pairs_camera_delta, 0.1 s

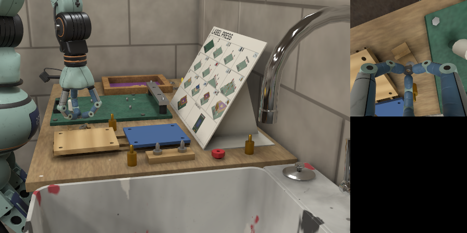R -268 4 1141, -1 95 31, 57 -25 78, 17, tips 0 -17 132, 15 8 132, -14 8 132. Base. Camera 391, 1 -95 -30

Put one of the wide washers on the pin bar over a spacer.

position x=+50 y=-22 z=+23 rotation rx=+0.1 ry=+0.4 rz=+0.2 grip=-15 thumb thumb_x=+0 thumb_y=+2 thumb_z=-2 index index_x=-5 index_y=-3 index_z=-3 middle middle_x=+5 middle_y=-3 middle_z=-2
